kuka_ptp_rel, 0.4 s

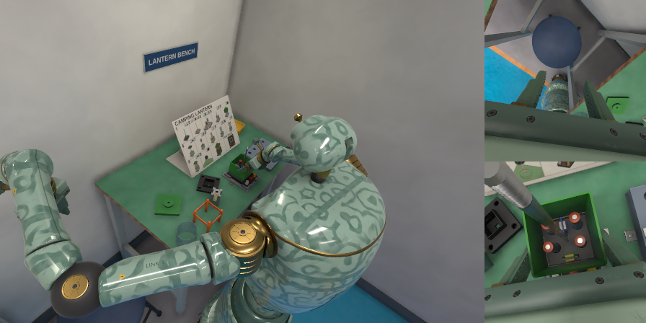R joints 32 48 -43 126 58 -91 68, 471 -210 84, 54 15 -83, 26 -97 0, 95. L joints 87 75 -65 80 132 -130 -87, 457 547 254, 0 0 -100, 67 -74 0, 58. Torso joints 324. Base. Camera -75 497 923, 47 -57 -67, -63 -75 20

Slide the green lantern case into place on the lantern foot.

R: PTP_REL {A1 -0.80, A2 -0.18, A3 -0.21, A4 -0.82, A5 -1.41, A6 1.46, A7 -0.82}
R: GRIP(91.1)
L: PTP_REL {A1 0.01, A2 0.03, A3 0.00, A4 0.07, A5 0.02, A6 -0.01, A7 0.05}
